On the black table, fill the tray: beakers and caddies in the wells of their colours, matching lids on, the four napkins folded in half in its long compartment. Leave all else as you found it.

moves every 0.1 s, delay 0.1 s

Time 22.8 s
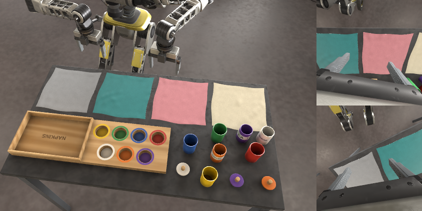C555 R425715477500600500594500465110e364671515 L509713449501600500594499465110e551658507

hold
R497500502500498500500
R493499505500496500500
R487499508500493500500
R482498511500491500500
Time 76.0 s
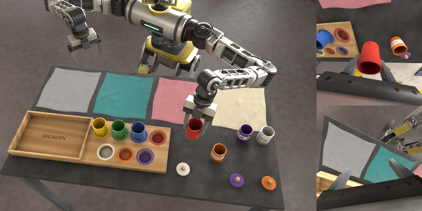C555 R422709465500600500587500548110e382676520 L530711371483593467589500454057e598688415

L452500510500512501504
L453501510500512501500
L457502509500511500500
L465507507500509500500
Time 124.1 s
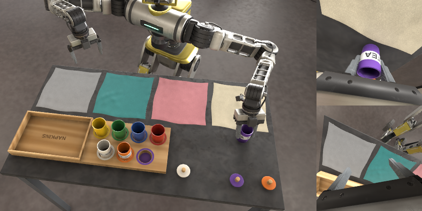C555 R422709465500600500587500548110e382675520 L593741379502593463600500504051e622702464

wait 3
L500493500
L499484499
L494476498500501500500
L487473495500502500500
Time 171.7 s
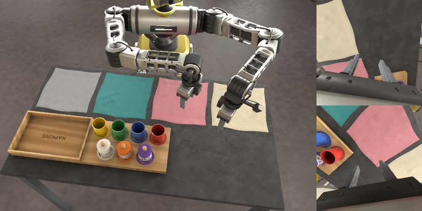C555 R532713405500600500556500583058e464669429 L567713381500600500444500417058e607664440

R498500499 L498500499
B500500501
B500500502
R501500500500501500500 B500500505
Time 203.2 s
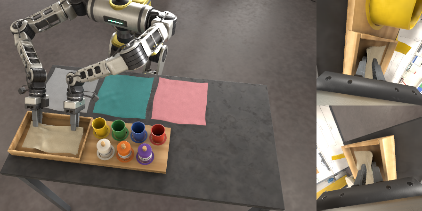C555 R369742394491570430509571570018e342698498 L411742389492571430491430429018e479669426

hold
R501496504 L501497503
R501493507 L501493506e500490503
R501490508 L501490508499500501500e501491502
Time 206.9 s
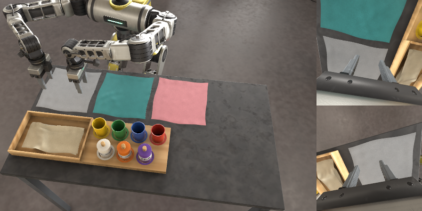C555 R373730446499600492516508598058e336685510 L415730439499600492484492402058e484661426

R496524515505499500500 L496525516505499499500
R497526508 L498526508502500500500e493512500
R499523503 L499523503e495509500
R500519501 L500519501
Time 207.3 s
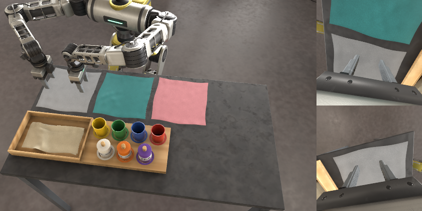C555 R371741453500600500515500599058e334689515 L413741447500600500485500401058e480668426

R500514500 L500514500
R500510499 L500510500
R500508500 L500507499
R500507500 L500506500
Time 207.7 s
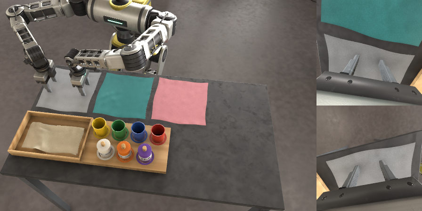C555 R371747453500600500515500599058e335691516 L413747447500600500485500401058e478671425

R500504500 L500504500
L500502500
hold
hold
R500502500500500499492 L500502500501500500490
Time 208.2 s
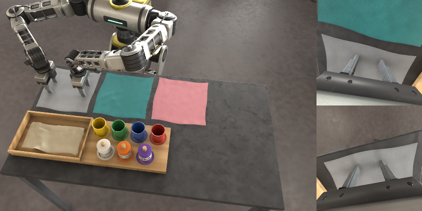C555 R371749453499600500515500599058e335692516 L413748447499600500485500401058e478672425

L500502500501500500490
R500502499500500500497
hold
R500502500500500500493 L500502501500500499492
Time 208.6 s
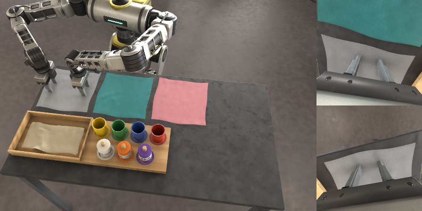C555 R371749453500600500515500599048e335692515 L413748447499600500485500401048e478672425

hold
R500502500
hold
R500502500500500500490 L500502500501500500491
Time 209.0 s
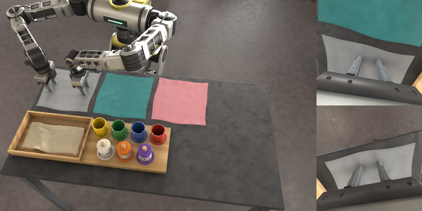C555 R371749453500600500515500599041e335692515 L413748447500600500485500401041e478672426

R500502500500500500490
hold
hold
R500502500500500500492 L501502500500500500492
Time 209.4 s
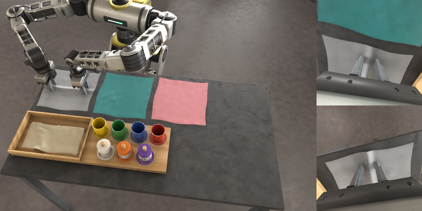C555 R371749453500600500515500599032e335692515 L413748447500600500485500401032e478672425

hold
hold
hold
R500502500500500500491 L501502501501500500491
hold
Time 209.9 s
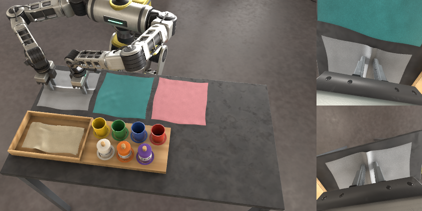C555 R371749453500600500515500599024e335692515 L413748447500600500485500401024e478672425

hold
hold
R500502500500500500493 L500502501500500499493
hold
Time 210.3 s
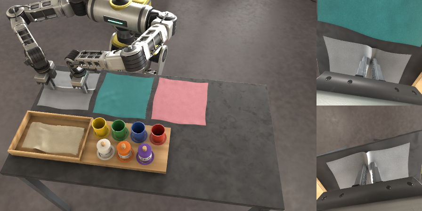C555 R371749453500600500515500599007e335692515 L413748447499600500485500401007e478672425

hold
hold
R500502500500500500495 L500502501501500500495
hold
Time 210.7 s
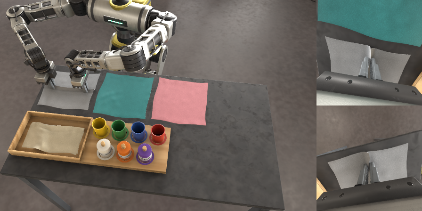C555 R371749453500600500515500599002e335692515 L413748447500600500485500401002e478672425

hold
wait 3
R500495500 L501495500
R500488500 L501488500
R500479500 L500480500
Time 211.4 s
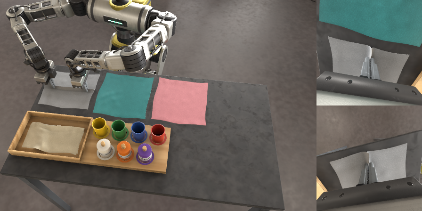C555 R371747453500600500515500599002e335692515 L413747447500600500485500401002e478672425

R500475500 L500475500
R499473500e500487499 L500473500e504482503
R500473500 L500473500e504483503
R500473500 L500473500
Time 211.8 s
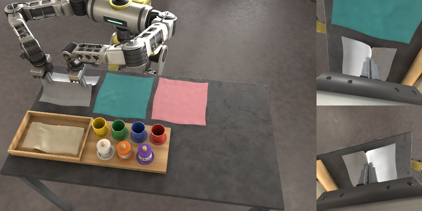C555 R371736453500600500514500599002e334688515 L413736447500600500485500401002e480666426

R500473500 L500473500
R500472500 L500473500
R500473500 L501473500
R500473498 L500473498
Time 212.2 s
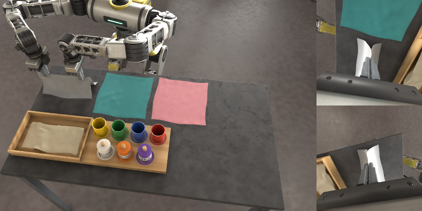C555 R371723453500600500514500599002e335682514 L413723447500600500485500401002e482659427

R500474496 L500473496
R499476491498500500500 L500475491498500500500e503486505
R499479484496500501500 L499479484496500500500
R498485474493500501500 L498486474493500501500
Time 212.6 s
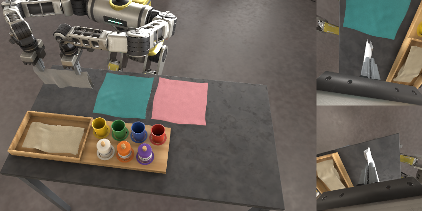C555 R371713450500600498514502599002e335680512 L413713444500600498485498401002e483656428

R498492466491500501500 L498492466490500501500
R498497462489500501500 L498497462489499501500
R498499461489500502500e506498486 L498500461489499501500e503497500
R498500460489500502500e506498486 L498501461490500502500e503498500
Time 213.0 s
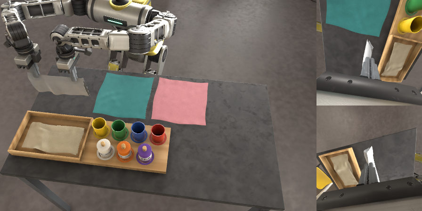C555 R370710436498599485514515598002e338678505 L412710430498599485486485402002e484653429

R498501461489500502500e507500486 L498500461490500502500e502499500
R497501461489500501500 L498500461490500501500
R497500461490500501500 L497499461489500501500
R498500461490500501500 L497500461489500502500
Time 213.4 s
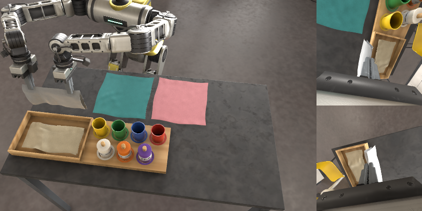C555 R369710419496595470514530594002e341678499 L411710413496596471486470406002e485653429

R498500461489499502500 L498501461490500502500
R498500461489499502500 L498501462490500501500
R498500461489500501500 L498500462489499501500e497502500
R498500461489500501500 L498500462489499502500e497501500
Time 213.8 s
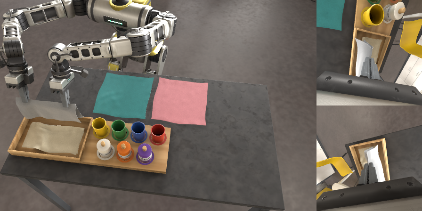C555 R367710402494590457512544589002e344680491 L410710396494590457487456411002e484655428

R498500461490500502500 L498499462490500502500e497503500
R498500461490500502500 L498500462490500501500
R498501461489500501500 L497500462490500501500
R497500462489500501500 L497500463490500502500
